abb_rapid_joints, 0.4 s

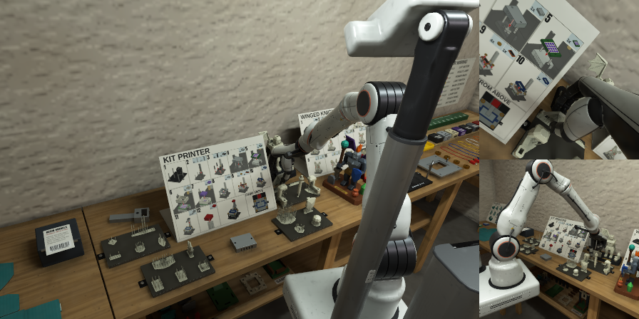R joints 4 22 111 46 23 -78, 676 33 74, 1 0 -100, 93 38 1, 23, tips 21 44 177, 34 89 178, 9 89 178, -14 57 94, -31 55 85. Torso joints 481. Base. Camera -433 507 853, 83 -22 -51, -22 -97 6
MoveAbsJ [4.4,22.1,110.6,46.1,23.2,-77.6], vmax, fine, tool0;
g_MoveTo 23.0;
Set_thumb [21.5,44.3,176.7];
Set_index [33.6,88.7,178.3];
Set_middle [8.9,88.6,177.6];
Set_ring [-13.9,57.1,93.8];
Set_little [-30.6,55.3,84.6];
Set_torso [481.4];
Set_base [0.0,0.0,0.0];

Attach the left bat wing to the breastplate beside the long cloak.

MoveAbsJ [4.3,22.7,111.0,49.1,22.3,-80.2], vmax, fine, tool0;
Set_thumb [20.8,44.3,176.9];
Set_ring [-14.0,57.6,93.3];
Set_little [-30.4,55.8,84.4];
